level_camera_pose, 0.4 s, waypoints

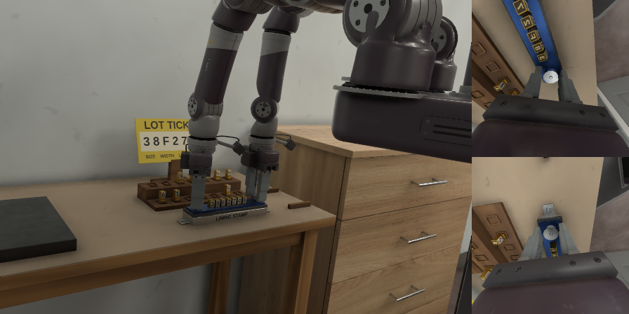R 83 316 1056, 0 100 1, 60 0 -80, 34. L -61 316 955, 0 100 1, 7 1 -100, 34. Base. Camera 1147, 2 21 98, 100 -10 0
R521579514500600501560500420034 L485579489500600501507501400034 B500500500

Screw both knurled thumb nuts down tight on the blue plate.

R521579514500600501600500494034 L485579489500600500581500442034
